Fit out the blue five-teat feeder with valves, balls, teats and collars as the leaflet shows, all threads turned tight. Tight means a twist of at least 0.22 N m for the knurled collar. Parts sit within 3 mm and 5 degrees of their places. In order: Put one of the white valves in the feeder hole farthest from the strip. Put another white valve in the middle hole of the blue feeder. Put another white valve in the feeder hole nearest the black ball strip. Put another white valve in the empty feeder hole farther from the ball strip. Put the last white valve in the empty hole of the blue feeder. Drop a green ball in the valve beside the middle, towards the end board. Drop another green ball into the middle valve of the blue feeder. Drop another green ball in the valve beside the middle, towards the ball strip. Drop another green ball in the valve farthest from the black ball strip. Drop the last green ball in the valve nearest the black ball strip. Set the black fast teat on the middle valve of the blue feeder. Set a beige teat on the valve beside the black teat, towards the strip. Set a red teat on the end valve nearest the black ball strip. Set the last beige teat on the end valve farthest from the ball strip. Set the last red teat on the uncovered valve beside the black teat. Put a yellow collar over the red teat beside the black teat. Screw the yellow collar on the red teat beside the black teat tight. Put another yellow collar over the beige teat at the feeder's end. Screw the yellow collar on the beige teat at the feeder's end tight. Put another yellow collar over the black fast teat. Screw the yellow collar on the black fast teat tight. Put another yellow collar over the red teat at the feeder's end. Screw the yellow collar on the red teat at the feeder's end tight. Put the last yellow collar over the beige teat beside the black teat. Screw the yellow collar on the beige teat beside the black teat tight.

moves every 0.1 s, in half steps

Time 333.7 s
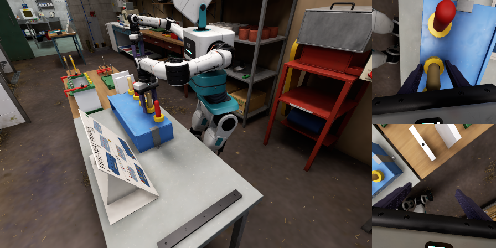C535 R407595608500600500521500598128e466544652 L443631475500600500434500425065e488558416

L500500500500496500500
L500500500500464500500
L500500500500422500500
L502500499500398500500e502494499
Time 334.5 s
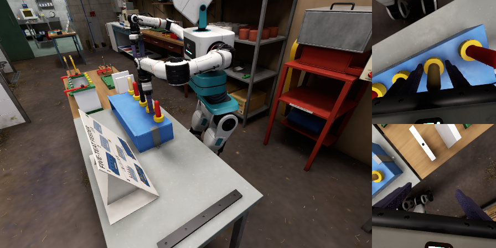C535 R407595608500600500521500598128e466545652 L443631475500600500538500407065e488558416

L500500500500392500500e500496500
L500500500500392500500
L500500500500392500500
L500500500500392500500
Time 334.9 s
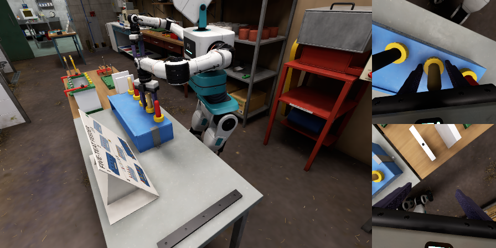C535 R407595608500600500521500598128e466545652 L443631475500600500593500464065e488557416

L500500500501392502500e503494498
L500500500501392502500
L500500500500392500500
L500500500500392500500
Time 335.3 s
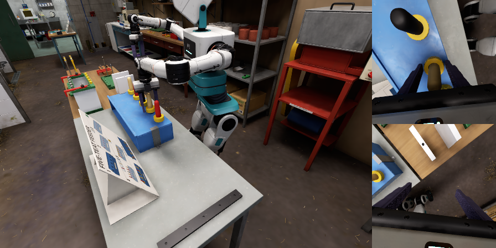C535 R407595609500600500521500598128e466545652 L443631475500600500590500543065e489557416

L501500502500392500500
L500500500500392500500e500494500
L500500500500392500500
L500500500500392500500
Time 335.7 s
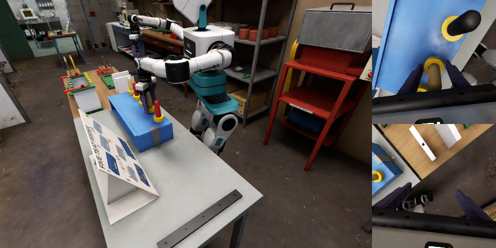C535 R407595608500600500521500598128e466545652 L443631475500600500530500595065e488556416

L500500500500394500500
L500500500500394500500
L500500500500392500500e502490499
L500500500500392500500
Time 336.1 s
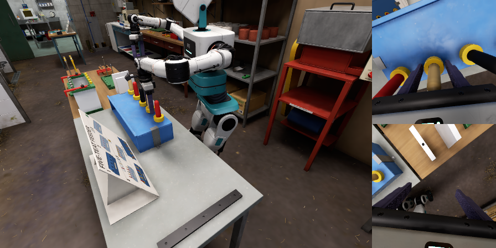C535 R407595608500600500521500598128e466545652 L443631475500600500452500588065e488555416

L500500500500392500500
L500500500500392500500
L500500500500392500500
L500500500500392500500
